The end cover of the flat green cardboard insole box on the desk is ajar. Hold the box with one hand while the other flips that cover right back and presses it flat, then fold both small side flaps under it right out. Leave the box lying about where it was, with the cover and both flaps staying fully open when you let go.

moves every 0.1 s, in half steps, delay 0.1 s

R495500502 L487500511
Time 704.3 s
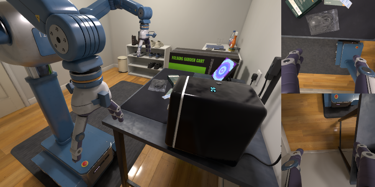C529 R473565311500600500549500587126t500425646i512574647m488574647e406468349 L507552483499600503450502413126t500575645i512426647m488426647e446471537

L488500519
L503502520501496498500
L526504520504494488500
L550502524506494476500
L575496528507494465500
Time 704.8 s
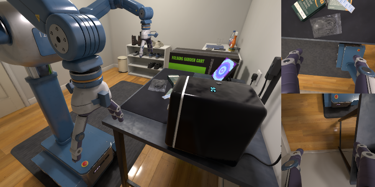C529 R473564311500600500549500587126t500425646i512574647m488574647e406468348 L512552486504600505453506412126t500575645i512426647m488426647e446470536

L598490533507494456500
L618480533507496447500
L634468528508500438500
L641452516507508436500
L642438496506520433500
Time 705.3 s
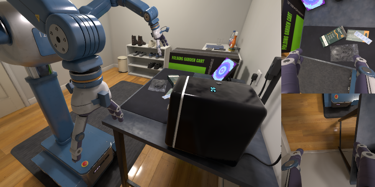C529 R473564311500600500549500587126t500425646i512574647m488574647e406468348 L545546491546588512464531412126t500575645i512426647m488426647e450466529

L637430473503532434500
L618430447502542440500
L596440422504554450500
L567462399506564463500
L539488396507568479500
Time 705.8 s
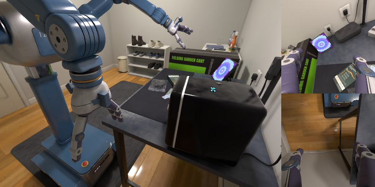C529 R473564311500600500549500587126t500425646i512574647m488574647e406468349 L579528476583554489455554428126t500575645i512426647m488426647e457463516

L520510411508568493500
L509528444509560505500
R495500504 L498544483509548516500
L491550513510538523500
L481554533512532529500
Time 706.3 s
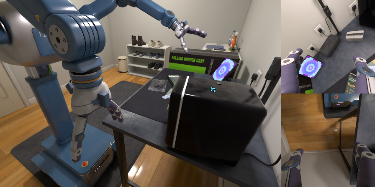C529 R473565311500600500549500587126t500425646i512574647m488574647e406468349 L584534459566558452425556464126t500575645i512426647m488426647e466468504

L470554543515526533500
L461554552518520534500
L453548554520514535500
L450542557519508533500
L448534556519504533500
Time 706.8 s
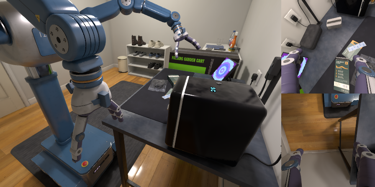C529 R473564311500600500549500587126t500425646i512574647m488574647e406468349 L576549469534580451406533489126t500575645i512426647m488426647e473480500

L450526553516500529500
L454518544513498523500
L458510537509498518500
L465506524507498513500
L472502515505498507500
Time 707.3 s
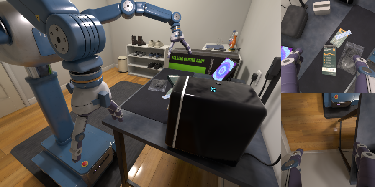C529 R473564311500600500549500587126t500425646i512574647m488574647e406468349 L568554480515591460401513493126t500575645i512426647m488426647e476486499

L477502508
hold
hold
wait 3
R496508503e522554489 L483506502e515548472
R496518503e522566489 L482518504e515560472
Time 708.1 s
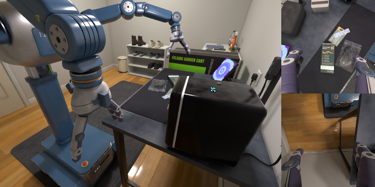C529 R473564311500600500549500587126t500425646i512574647m488574647e406468349 L567555481513591462401511493126t500575645i512426647m488426647e476487499

R496532503e520578488 L482530504e515574472
R495544502e522586489 L482542504e517582473
R495548502e523588487 L483546502e517584473
R495544502e522586489 L483542502e515582472
R496536503e519584490 L481536501e515578472
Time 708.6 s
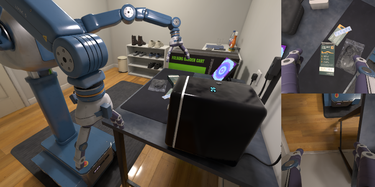C529 R473573311500600500549500587126t500425646i512574647m488574647e407476348 L567564481513591462401511493126t500575645i512426647m488426647e476495499

R495536504e519584490 L480536503e514580473
R495538504e519584490 L482538504e514582473
R496538503e519584490 L482538504e515582472
R496536503e519584490 L483536502e514580473
R495542502e519588490 L483542502e514584473
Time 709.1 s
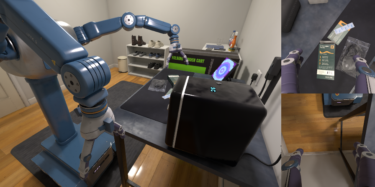C529 R473584311500600500549500587126t500425646i512574647m488574647e407487348 L567574481513591462401511493126t500575645i512426647m488426647e476505499

R495544502e519588490 L483542502e514586473
R495542502e519586490 L485540503e514584473
R496542503e519586490 L485540503e514582473
R496540503e519584490 L483538502e514580473
R496538503e519582490 L483538502e513578475
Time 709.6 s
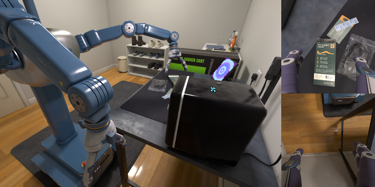C529 R473595311500600500549500587126t500425646i512574647m488574647e407498348 L567585481513591462401511492126t500575645i512426647m488426647e476517499

R495536502e516580491 L483536502e513578475
R495534502e516580491 L483534502e513578475
R496526503e515576492 L485526503e513574475
R496514503e516562491 L485514503e512564477
L483504502
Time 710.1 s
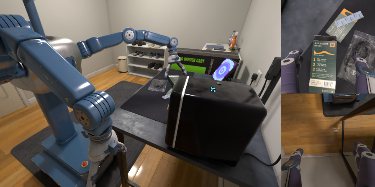C529 R473604311500600500549500587126t500425646i512574647m488574647e407508348 L567594481513592462401511492126t500575645i512426647m488426647e476527498

hold
hold
hold
L486510504500494500500
L489518503501490498500
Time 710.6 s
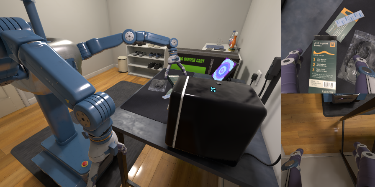C529 R473604311500600500549500587126t500425646i512574647m488574647e407509348 L567595481513592462401511492126t500575645i512426647m488426647e476528498

L491524504501486498500
L494528503499486497500
L491534504499488497500
L489534503501492498500
L489528503
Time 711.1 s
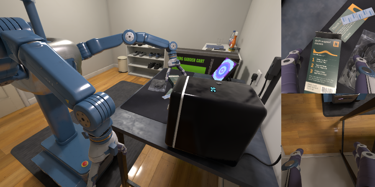C529 R473604311500600500549500587126t500425646i512574647m488574647e407509348 L568601482518591463402512483126t500575645i512426647m488426647e476528499

L487524502
L486520501
L485514503
hold
hold
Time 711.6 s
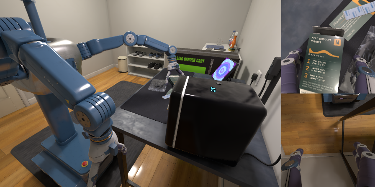C529 R473604311500600500549500587126t500425646i512574647m488574647e407509348 L569607482518591464402512482126t500575645i512426647m488426647e477531498

hold
hold
hold
L486500504
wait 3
L485500503t500495500i500505500m500505500
L485502503
L486502504t500495500i500505500m500505500
Lt500496500i500504500m500504500
